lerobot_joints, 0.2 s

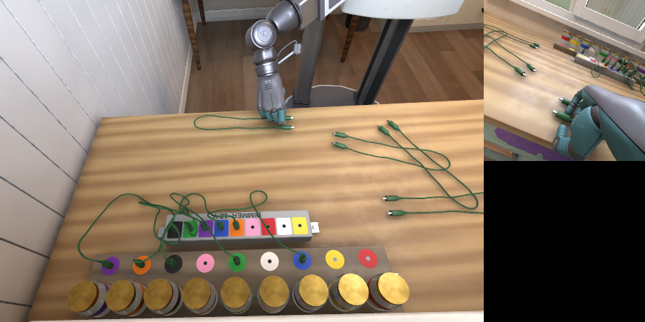R joints 48 74 37 42 -66 -60, 487 -292 -3, -1 30 -95, 100 4 0, 6, tips 17 30 104, 18 66 105, 7 36 87, -8 32 78, -18 33 70. Torso joints 609. Base. Camera 1030 -317 582, -55 -11 -83, -13 99 -5
{"j1.pos": 48.3, "j2.pos": 73.7, "j3.pos": 37.1, "j4.pos": 42.2, "j5.pos": -66.3, "j6.pos": -60.0, "grip.pos": 7, "thumb_x.pos": 17.2, "thumb_y.pos": 29.6, "thumb_z.pos": 104.1, "index_x.pos": 17.7, "index_y.pos": 66.1, "index_z.pos": 105.0, "middle_x.pos": 6.7, "middle_y.pos": 36.0, "middle_z.pos": 86.6, "ring_x.pos": -8.3, "ring_y.pos": 31.5, "ring_z.pos": 78.0, "little_x.pos": -18.4, "little_y.pos": 32.6, "little_z.pos": 70.1, "t1.pos": 608.7, "forward.pos": 0.0, "left.pos": 0.0, "turn_left.pos": 0.0}

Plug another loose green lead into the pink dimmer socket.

{"j1.pos": 48.3, "j2.pos": 73.6, "j3.pos": 37.3, "j4.pos": 42.2, "j5.pos": -66.3, "j6.pos": -60.0, "grip.pos": 7, "thumb_x.pos": 17.0, "thumb_y.pos": 28.8, "thumb_z.pos": 103.8, "index_x.pos": 17.7, "index_y.pos": 66.1, "index_z.pos": 104.1, "middle_x.pos": 6.6, "middle_y.pos": 36.2, "middle_z.pos": 86.8, "ring_x.pos": -8.4, "ring_y.pos": 31.6, "ring_z.pos": 77.7, "little_x.pos": -18.1, "little_y.pos": 32.7, "little_z.pos": 70.4, "t1.pos": 608.6, "forward.pos": -0.1, "left.pos": 0.1, "turn_left.pos": 0.0}
